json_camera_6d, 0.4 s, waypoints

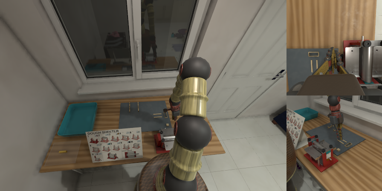R 289 212 1050, 21 64 74, 11 74 -66, 0. Base. Camera 1094, 0 -67 -74
{"arm": {"position": [0.289, 0.212, 1.050], "rotation": [0.973, -0.215, -0.085, 0.105, 0.740, -0.665], "gripper": 0.000}, "base": [0.000, 0.000, 0.000]}

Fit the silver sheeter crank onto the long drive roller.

{"arm": {"position": [0.263, 0.216, 1.040], "rotation": [0.941, -0.263, 0.213, 0.338, 0.707, -0.621], "gripper": 0.021}, "base": [0.000, 0.000, 0.000]}
